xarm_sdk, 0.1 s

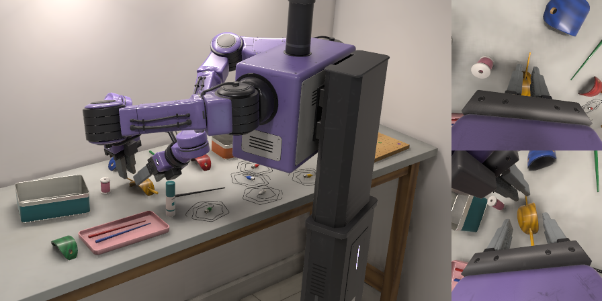R 410 145 50, 72 0 -69, -18 -96 -19, 63. L 493 139 42, 3 -20 -98, -18 -97 19, 20. Base. Camera -653 1452 896, 48 -77 -41, -84 -54 3
right.set_servo_cartesian([409.5, 144.8, 49.7, -164.3, -44.0, -21.7])
right.set_gripper_position(571)
left.set_servo_cartesian([492.6, 138.6, 42.5, 169.1, -3.7, -9.7])
left.set_gripper_position(185)
base.move(0.0, 0.0, 0.0)

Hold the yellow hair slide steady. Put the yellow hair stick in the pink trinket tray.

right.set_servo_cartesian([425.1, 144.7, 34.3, -164.2, -44.0, -21.6])
left.set_servo_cartesian([492.2, 134.5, 20.6, 169.1, -3.8, -9.7])
base.move(0.1, 0.0, 0.0)
